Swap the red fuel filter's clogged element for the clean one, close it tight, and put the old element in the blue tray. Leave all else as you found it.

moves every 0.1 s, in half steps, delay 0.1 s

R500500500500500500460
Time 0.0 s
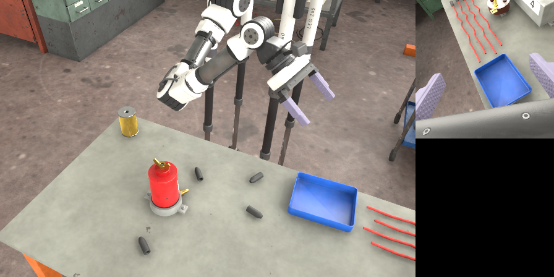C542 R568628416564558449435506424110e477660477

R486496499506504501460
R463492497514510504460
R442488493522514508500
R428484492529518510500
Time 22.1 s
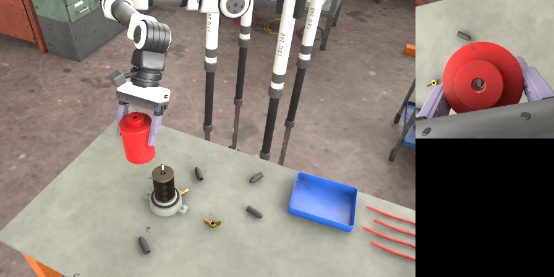C542 R454640404479587456410500544073e434599514

R394536529500520500500
R415566523498516501500
R440590516498512501500
R468608508501508502500
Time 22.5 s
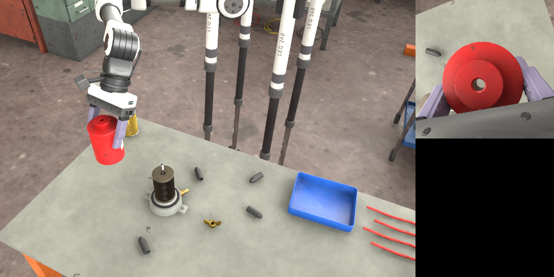C542 R436652409474587458416500554073e431605521

R485614504500504500500
R497614503
R500608503
R503586500
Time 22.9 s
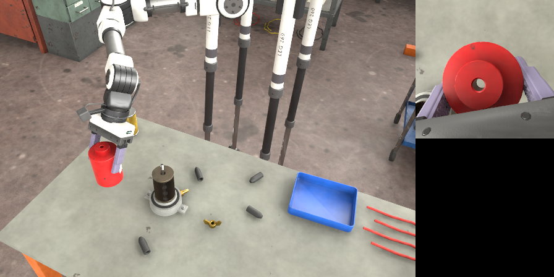C542 R434673409473587459417500556073e431614522

R503562500
R502538499
R501526502
hold
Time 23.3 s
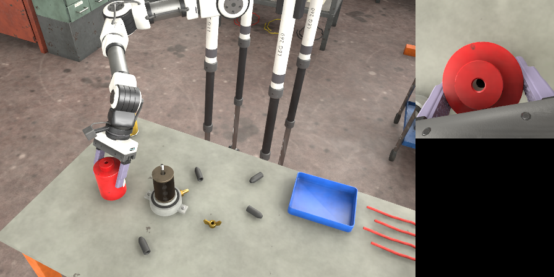C542 R434685409473587459417500556073e432622521

R501504502
hold
hold
R500504500500500500514
R500500500
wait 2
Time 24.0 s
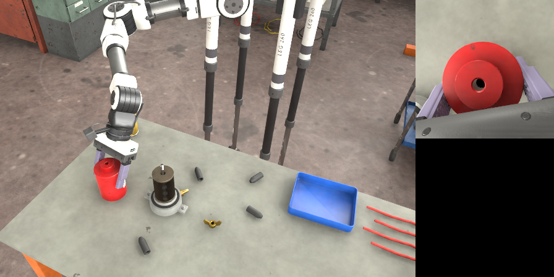C542 R434685409473587459417500556074e432623521

hold
hold
hold
R506472511500500500503
R512440521
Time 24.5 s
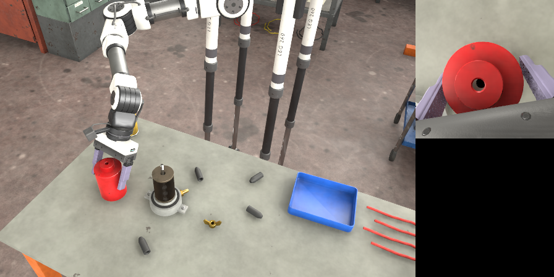C542 R434684410473587459417500555087e432622522

R517412530
R523406530
R529402528
R539406522502496499500
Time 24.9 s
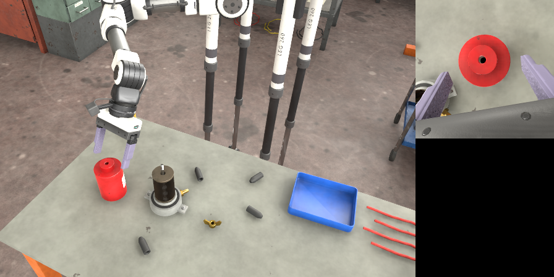C542 R439665415473587459417500555090e430612527

R564426504503488500500
R585448484503482500500
R598472465500480500500
R600490458500478500500
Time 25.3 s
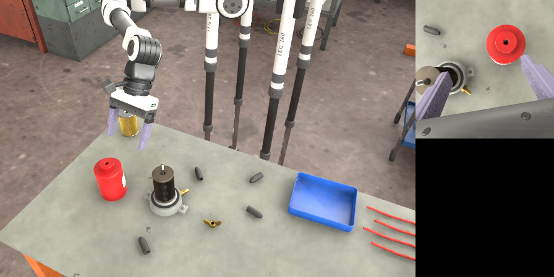C542 R455653413477587457411500547090e431605521

R601506455500478500500
R593520459500478500500
R568538469499484498500
R538548484499492498500
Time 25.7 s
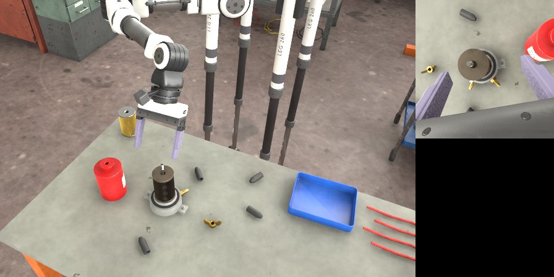C542 R473657405483587454406499533090e435607509

R515536493
R506514498500498500500
hold
hold
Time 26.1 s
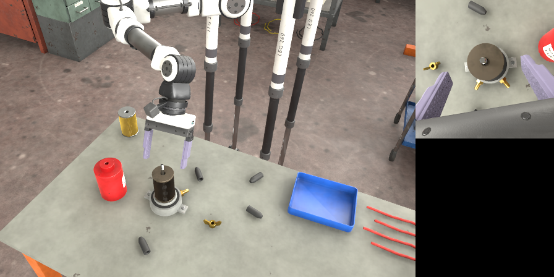C542 R475662404484587454405500532090e435610508

R496526493
R493554482
R492574478
R494574477
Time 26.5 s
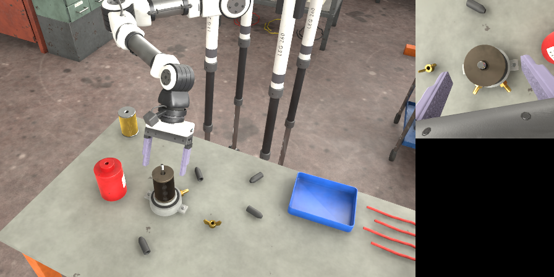C542 R474669402484587454405500532090e435612507

R496560483
R495540488
R498518494
hold
